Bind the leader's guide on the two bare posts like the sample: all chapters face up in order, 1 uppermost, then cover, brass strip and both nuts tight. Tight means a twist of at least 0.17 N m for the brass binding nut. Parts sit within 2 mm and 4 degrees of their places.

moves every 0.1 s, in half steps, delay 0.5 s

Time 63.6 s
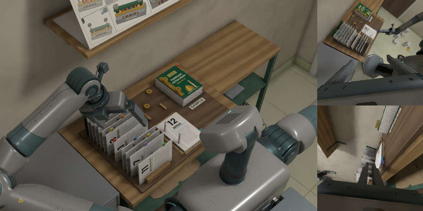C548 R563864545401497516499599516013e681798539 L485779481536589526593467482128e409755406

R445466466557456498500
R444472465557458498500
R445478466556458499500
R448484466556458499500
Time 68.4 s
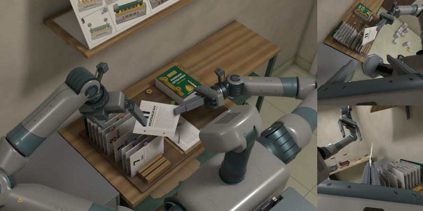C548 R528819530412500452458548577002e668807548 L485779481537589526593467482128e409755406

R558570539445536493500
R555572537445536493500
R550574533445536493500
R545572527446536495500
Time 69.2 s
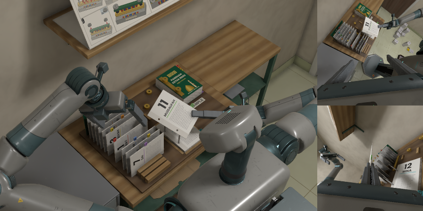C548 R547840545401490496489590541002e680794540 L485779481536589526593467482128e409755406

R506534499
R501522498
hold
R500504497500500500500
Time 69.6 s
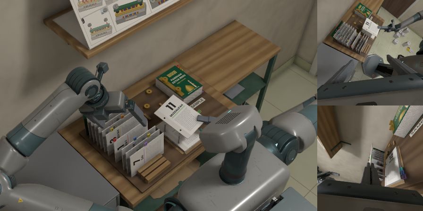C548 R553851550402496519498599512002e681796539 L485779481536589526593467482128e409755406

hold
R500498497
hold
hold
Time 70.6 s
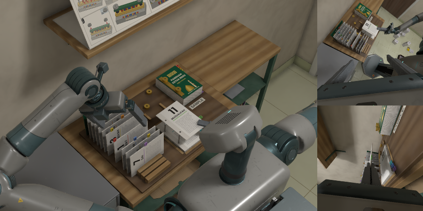C548 R554858550404500527500600500002e682801537 L485779481536589526593467482128e409755406

hold
hold
hold
R501520498
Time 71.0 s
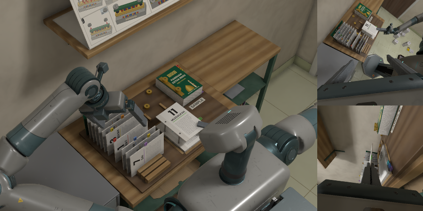C548 R554861550404500527500600500002e682804536 L485779481536589526593467482128e409755406

R500540497
R500548497
R500538497500502500511
R501522498
hold
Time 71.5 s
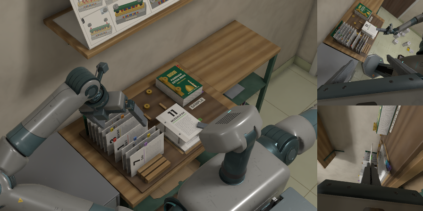C548 R554862550404500527500600500002e682806535 L485779481536589526593467482128e409755406

hold
hold
hold
R504496495
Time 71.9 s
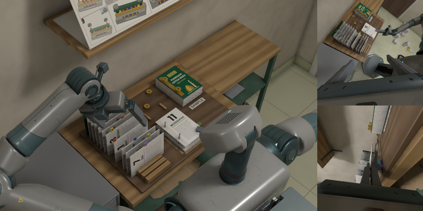C548 R554869550404500528500600500014e682813533 L485779481536589526593467482128e409755406

R519496492
R538496486
R557496481
R564488478503496500500
R541466476518486499500
R509442479536472499500
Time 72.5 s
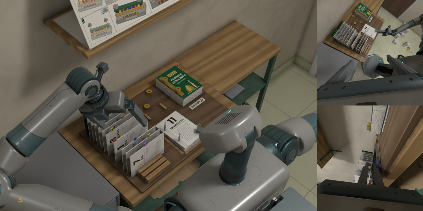C548 R554870550404500528500600500013e682814533 L485779481536589526593467482128e409755406

R476428479550462500500
R459426481554458501500
R448432483556458499500
R442438484556458499500
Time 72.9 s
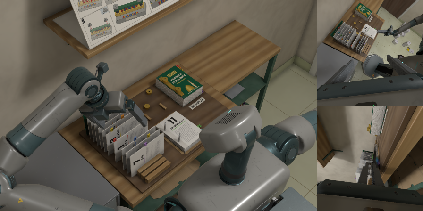C548 R562870548404500528500600500013e683806534 L485779481536589526593467482128e409755406

R436446484556456499500
R432454484556456499500
R428462486557458498500
R427468487557458498500
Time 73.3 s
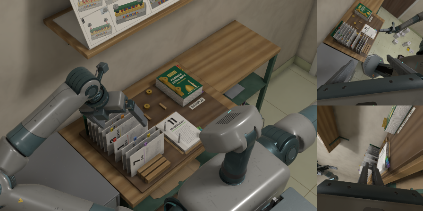C548 R561860545400496509498597523013e682797538 L485779481536589526593467482128e409755406

R426476489558460499500
R426482489558458499500
R427488487557458498500
R430494487557458498500
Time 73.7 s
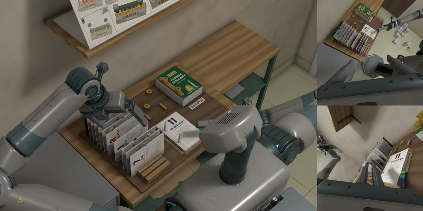C548 R550850542402497482488585551013e680797540 L485779481536589526593467482128e409755406

R432498486557458498500
R438502486557458498500
R445506486558458496500e404518558
R452512487558460496500
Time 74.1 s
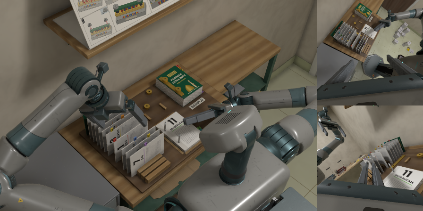C548 R540846541408505462475567570013e674809543 L485779481536589526593468482128e409755406

R462514487557460498500
R472516487554460498500
R483512490538472499500
hold
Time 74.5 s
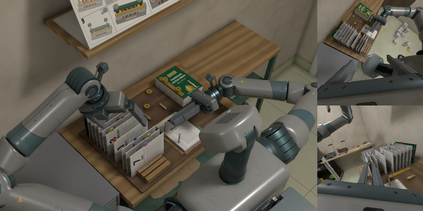C548 R526845539421523443454540580013e660817552 L485779481536589526593468482128e409755406

hold
hold
hold
hold
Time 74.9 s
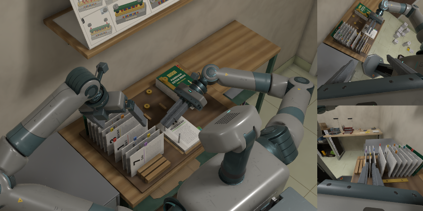C548 R519847537436544437436514575013e645819560 L485779481536589526593467482128e409755406

R483514477502498501500
R467530457
R459536449
R463530457
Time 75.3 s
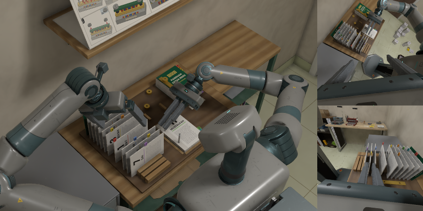C548 R518848536440550437431508572013e641818561 L485779481536589526593467482128e409755406

R476518472
R489508484502500501487
hold
hold
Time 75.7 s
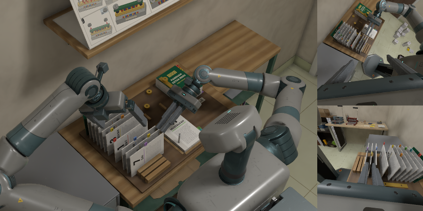C548 R515851532441550437430507571013e639820561 L485779481536589526593467482128e409755406

hold
hold
R502496497502500501500
R504488495505500504500
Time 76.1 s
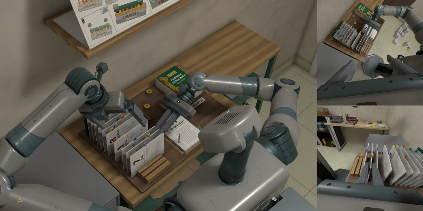C548 R511854528441550437430507571003e635824561 L485779481536589526593467482128e409755406

R504468495
R501442498502500504500
R499408502493500510500
R496380505484500518500
R497358508475502526500e509484502
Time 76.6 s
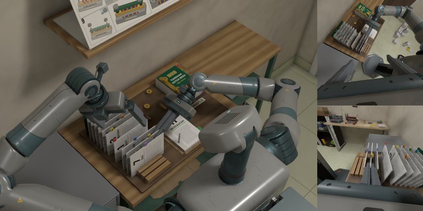C548 R511854528440550437430506572002e636824561 L485779481536589526593467482128e409755406

R499352512468504529500
R500376520460514523500
R501410528452524511500
R510446533446532502500
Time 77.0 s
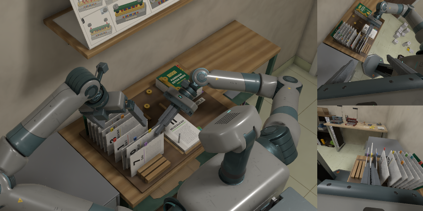C548 R511844528438548437430504572002e637821562 L485779481536589526593467482128e409755406

R521468536445534496500
R535488534444536495500
R546502532444536495500
R555518529444536495500
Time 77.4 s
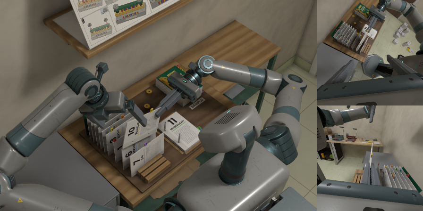C548 R511822531430527434433508574002e639819562 L485779481536589526593467482128e409755406

R564528528445536493500e593476443
R569540525445534493500e591460446
R573548526445534493500e582444452
R576558522445534496500e573438457
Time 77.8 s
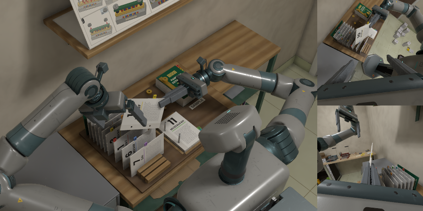C548 R514816537418508443449534579002e650819557 L485779481537589526593467482128e409755406

R579562522445536496500e559432465
R577568521445536496500e545436474
R574570521445536493500e532442481
R570572518445534493500
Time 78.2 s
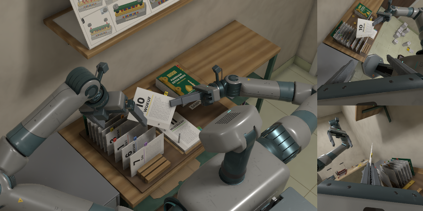C548 R525822542408496461467561572002e667815547 L485779481537589526593467482128e409755406

R566572515445534493500
R559572512446536495500
R552570511446536495500
R540564507445536493500
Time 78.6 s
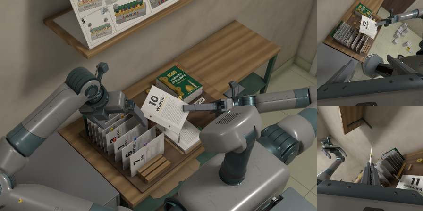C548 R537831546402490481480580557002e678804541 L485779481537589526593467482128e409755406

R529560505446534495500
R517548500461526495500
R508538499
R501522498
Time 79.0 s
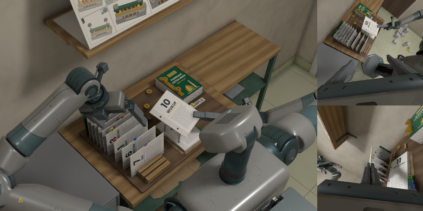C548 R549845549401492507494596528002e681797539 L485779481536589526593467482128e409755406

R500512500
hold
hold
hold
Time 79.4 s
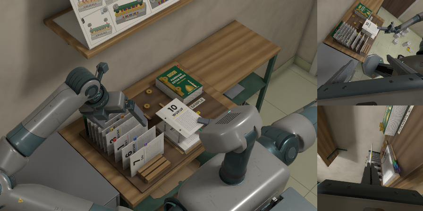C548 R554855550404499526500600501002e682799537 L485779481536589526593467482128e409755406

R501502496
R502510494
R501518496
R501524496
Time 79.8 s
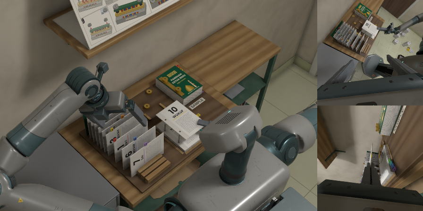C548 R554858550404500527500600500002e683802536 L485779481536589526593467482128e409755406

R500518497
hold
hold
hold
hold
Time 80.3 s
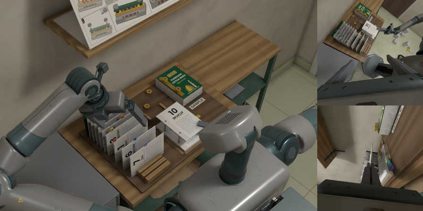C548 R554860550404500527500600500002e683804535 L485779481536589526593467482128e409755406

R501518498
R501536498
R500542497
R500534497500500500511
hold
